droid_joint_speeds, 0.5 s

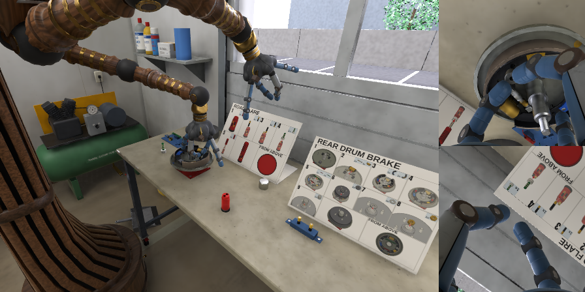R joints 78 107 -101 103 75 -58 -43, 739 -623 401, 47 -27 -84, 27 95 -16, 14, tips 0 -17 179, 146 0 157, 0 17 179, -146 0 158. L joints -29 70 -82 51 69 -85 88, 546 -388 111, 0 3 -100, -99 -14 0, 9, tips 0 14 165, 121 0 175, 0 -14 164, -116 0 177. Torso joints 451. Base. Camera -39 -1125 653, 61 64 -47, 72 -69 0

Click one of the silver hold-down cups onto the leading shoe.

[0.00, 0.00, 0.00, 0.00, 0.00, 0.00, 0.00, 0.93, 0.000, 0.000, 0.000, 0.000, 0.000, 0.000, 0.000, 0.000, 0.000, 0.000, 0.000, 0.000, 0.00, -0.03, 0.00, 0.00, -0.02, 0.03, 0.00, 1.00, 0.000, -0.002, -0.002, 0.000, 0.000, 0.000, 0.000, -0.002, 0.002, 0.000, 0.000, 0.000, 0.000, 0.000, 0.000, 0.000]
